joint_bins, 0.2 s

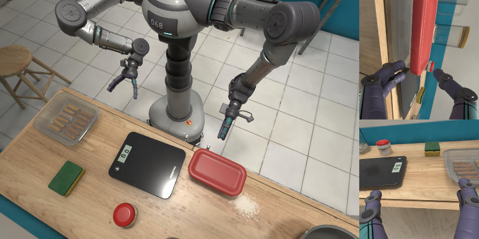R joints 93 20 53 134 1 101 34, 343 -47 96, 95 12 -29, 12 -99 0, 83, tips 0 -50 96, 8 49 97, -8 49 97. L joints 138 43 -23 132 141 -67 -15, 340 323 88, 93 1 -36, 36 0 93, 32, tips 0 22 96, 8 -21 97, -8 -21 97. Torso joints 279. Camera 601 305 657, -40 -20 -89, -44 90 0

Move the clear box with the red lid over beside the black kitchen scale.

128 128 128 128 128 128 128 255 128 128 128 128 128 128 128 128 128 117 130 139 118 131 131 128 98 128 128 128 128 128 128 128 128 128 128
